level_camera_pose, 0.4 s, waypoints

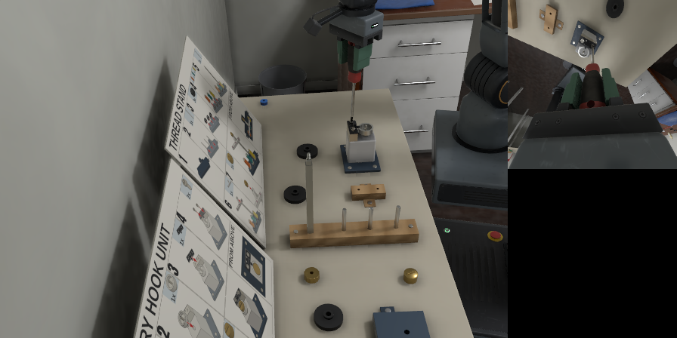R 161 557 1013, -2 100 -3, -61 2 79, 32. Base. Camera 807, -5 63 77, 100 8 0
R540639503498600497439502579032 B500500500

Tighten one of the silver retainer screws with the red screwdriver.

R540637503498600498411500545022
